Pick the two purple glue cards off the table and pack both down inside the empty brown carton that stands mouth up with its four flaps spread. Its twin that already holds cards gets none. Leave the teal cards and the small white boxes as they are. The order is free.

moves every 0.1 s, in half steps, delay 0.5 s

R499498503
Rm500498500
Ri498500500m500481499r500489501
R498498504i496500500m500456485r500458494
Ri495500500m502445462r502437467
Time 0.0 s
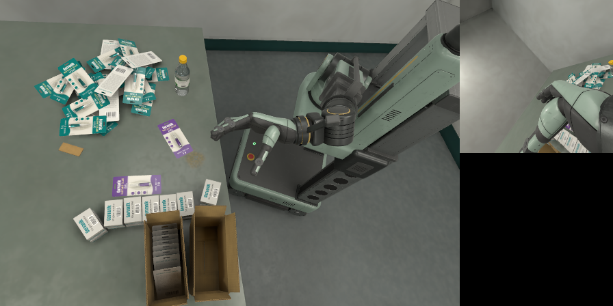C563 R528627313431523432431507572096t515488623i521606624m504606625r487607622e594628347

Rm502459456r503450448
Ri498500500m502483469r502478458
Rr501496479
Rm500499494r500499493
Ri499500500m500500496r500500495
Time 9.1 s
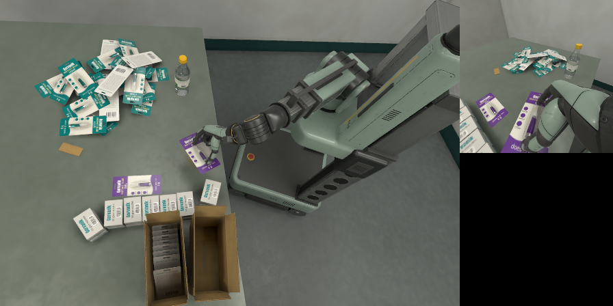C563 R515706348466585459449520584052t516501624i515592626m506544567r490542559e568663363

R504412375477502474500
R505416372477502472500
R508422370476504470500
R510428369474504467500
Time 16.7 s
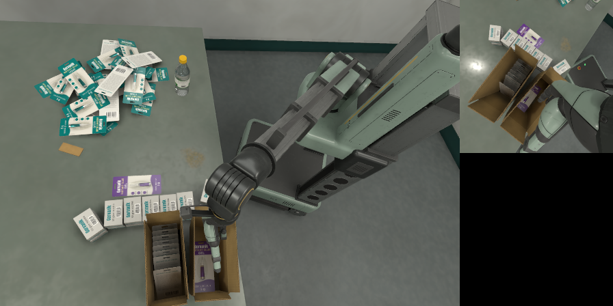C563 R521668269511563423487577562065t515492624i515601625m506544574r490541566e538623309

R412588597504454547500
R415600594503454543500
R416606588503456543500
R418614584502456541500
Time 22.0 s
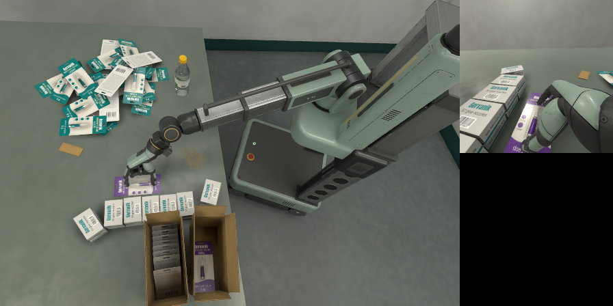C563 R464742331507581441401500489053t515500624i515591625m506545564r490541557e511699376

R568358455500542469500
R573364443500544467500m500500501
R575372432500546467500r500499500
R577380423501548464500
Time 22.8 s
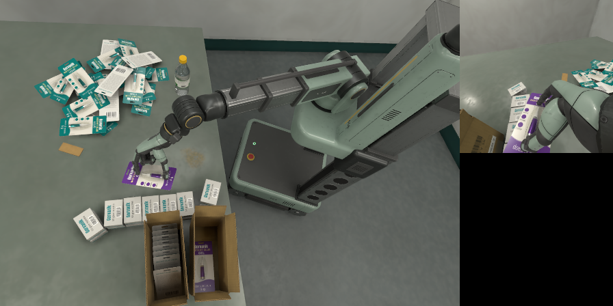C563 R479698324507579439405524521052t516501625i515591625m506544567r490542560e525657364

R584424389497548457500
R585434383497548457500
R581450381496546455500
R576464384494542457500
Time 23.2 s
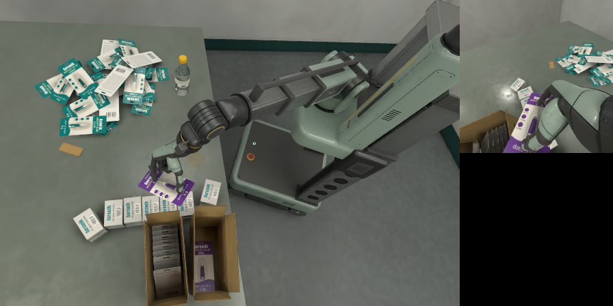C563 R493678310504578438423542548051t516501625i515590625m506544567r490541560e533636345

R564480399492536460500
R551492416490528466500
R535504443491520475500
R520510464495512484500
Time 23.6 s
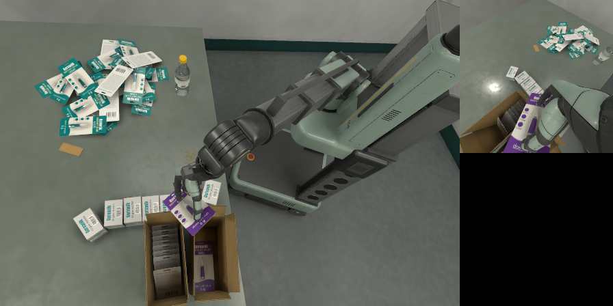C563 R508664291503576435453558566051t516501625i515590625m506544567r490541560e539619323

R509510485
R504504495498500497500
R500500500
hold
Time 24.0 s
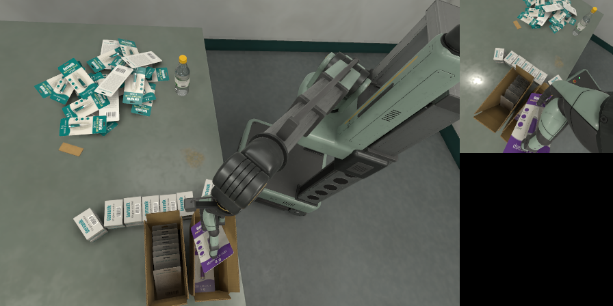C563 R521659271505572431487569571051t516501625i515590625m506544567r490541560e540613304

hold
R499508503
R499522503t499504500
R499548506502500499500
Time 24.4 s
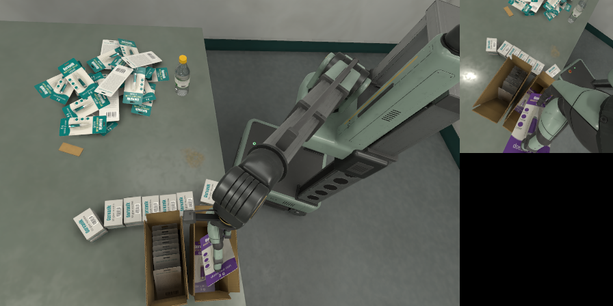C563 R523661267505571430493570571051t516501625i515590625m506544567r490541560e540614302

R497570507503500501500
R498594508
R498608508503500501500
R499616510503500501500
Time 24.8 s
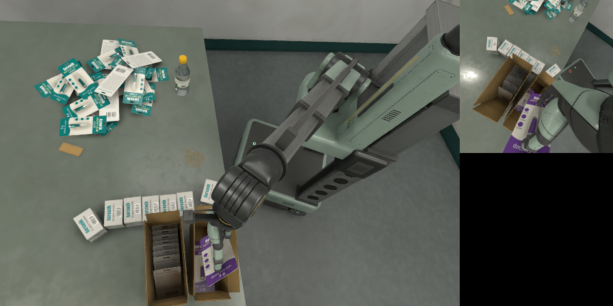C563 R523661267506571430493571570050t516501625i515590625m506544567r490541560e540615302

R497616511504500502500
R497618511504500502500
R497616511506500501500
R498612508
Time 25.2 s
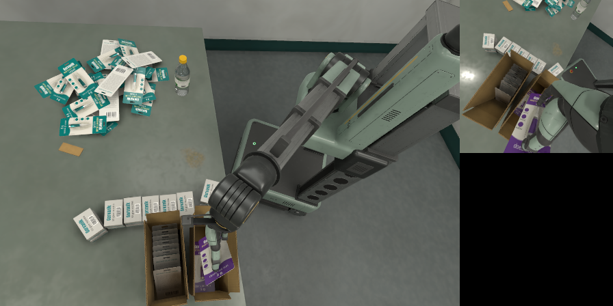C563 R522672268506572430493570571050t515502625i515590625m506544567r490541560e540624303

R498606508503500501500
R498594508503500501500
R498580508
R499564506503500501500
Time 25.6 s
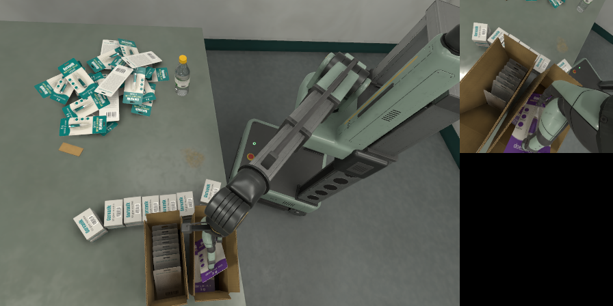C563 R522693269506573432492568573050t515502625i515590625m506544567r490541560e540643303

R499550506
R499534503
R500522504t501504500i500495500
R499510503
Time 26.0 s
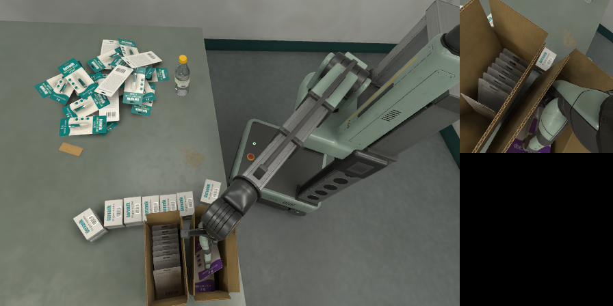C563 R522713270505574433492567574050t515502625i515590625m506544567r490541560e541659304

hold
Rt500506500i500495500
hold
hold
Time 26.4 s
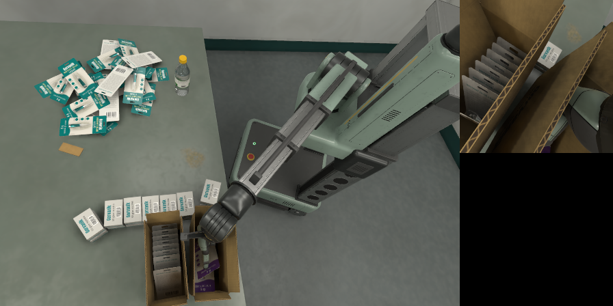C563 R522723271505575434492566575050t515502625i515590625m506544567r490541560e541668304

Rt500504500i500496500
Rt500501500i500498500
R499496503t500499500i500501500
hold
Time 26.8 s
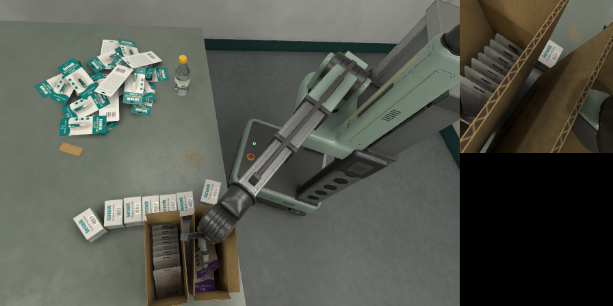C563 R522725271505575434492566575049t516502624i515589625m506544567r490541560e541670304

Rt500499500i500501500
R499498503t500498500i500501500
Rt500496500i500503500
Rt500494500i500508500m500500502r500500502
Rt500492500i501510500m500500504r500499504
Rm500500505r500499505
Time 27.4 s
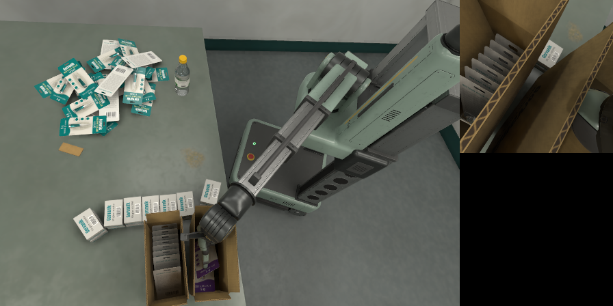C563 R522725271505575434492566575051t516502624i515591625m506544567r490541560e541669304

Rm500500504
Rm500500503r500500502
Rr500500501
Rr500500501
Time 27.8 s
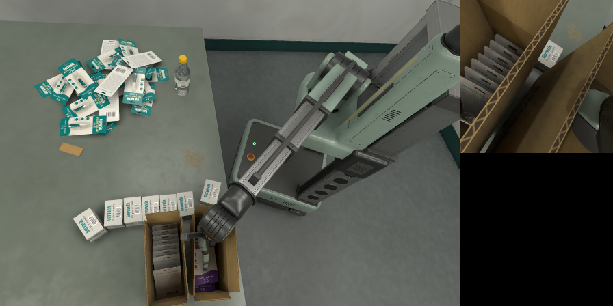C563 R522725271505575434492566575057t516497624i514595625m506544568r490541560e541669304

hold
hold
R499488503500498500500
R500474504
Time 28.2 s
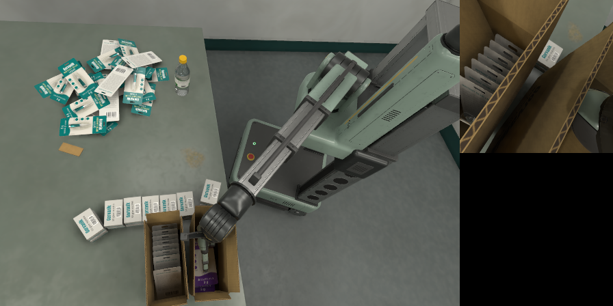C563 R522725271505575434492566575066t515491624i515602625m506544574r490540566e541669304

R499450503
R500428500497500499500
R500404496
R500384493496502500500
R502372492497502499500
R502370492496500498500
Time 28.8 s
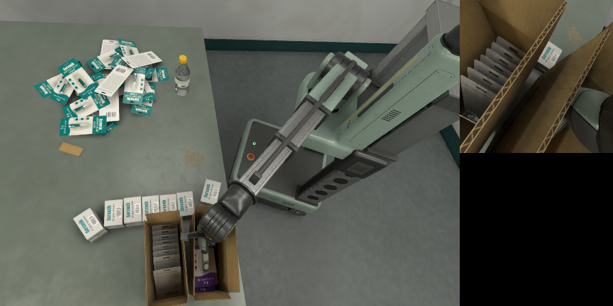C563 R522722271506575434491566575066t515491624i515602625m506544574r490540566e541668304

R502368492496500498500
R500370493494500499500
R501372494
R501380494496500498500
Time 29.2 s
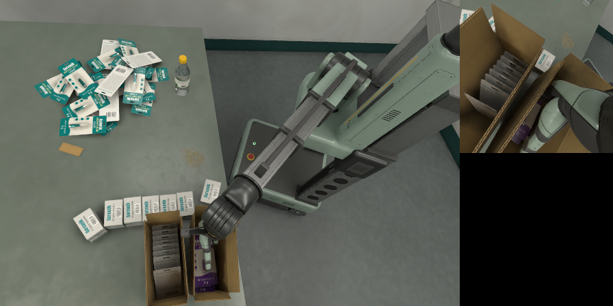C563 R522705270505574433492567574066t515491624i515602625m506544574r490540566e541655304

R500396496
R501416497
R499440498
R500460500
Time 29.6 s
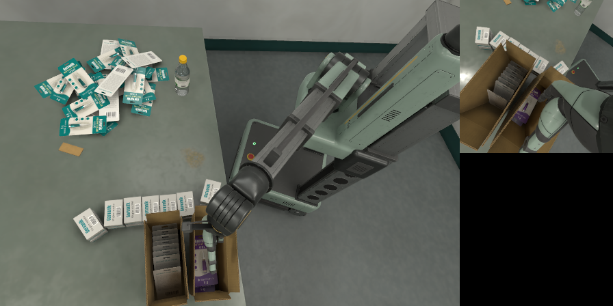C563 R522682269506573432492569572066t515491624i515602625m506544574r490540566e540635303

hold
hold
hold
hold
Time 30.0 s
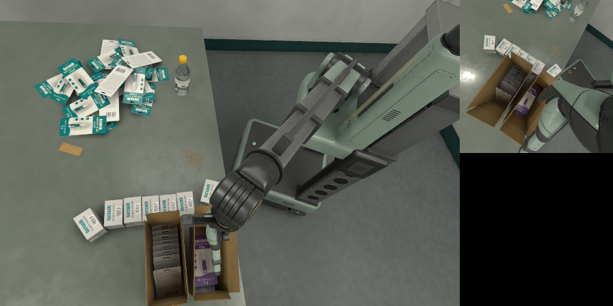C563 R523665268506572431493569572066t515491624i515602625m506544574r490540566e540619302

R499498503
hold
hold
hold
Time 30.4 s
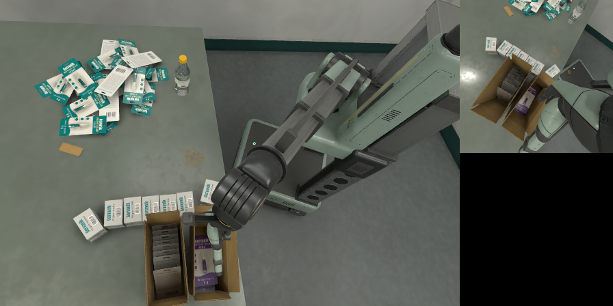C563 R523661267506572431493569572066t515491624i515602625m506544574r490540566e540615302

hold
hold
hold
hold
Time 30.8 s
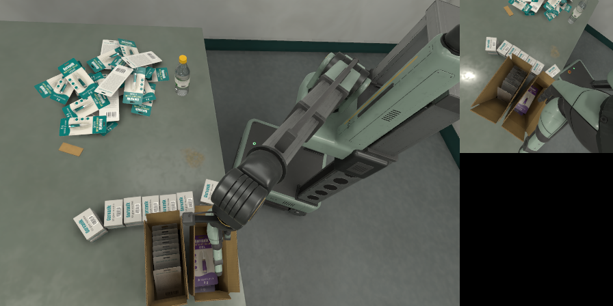C563 R523661267506572431493570572066t515491624i515602625m506544574r490540566e540615302

hold
hold
hold
hold
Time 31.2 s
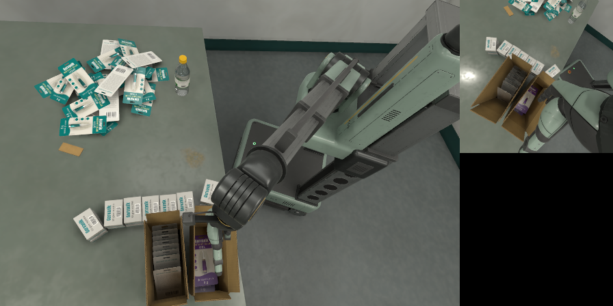C563 R523661267506572431493570572066t515491624i515602625m506544574r490540566e540615302

done
